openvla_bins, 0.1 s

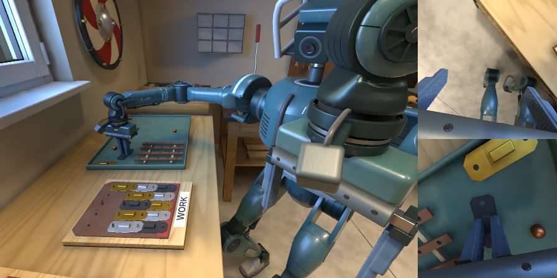R -337 50 827, -1 89 46, -97 -12 20, 11. L 120 107 244, -2 89 46, -58 -39 72, 110. Base. Camera 455, 2 -89 -46

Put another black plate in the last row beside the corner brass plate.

128 127 127 128 128 128 0 128 128 128 128 128 128 255 128 128 128
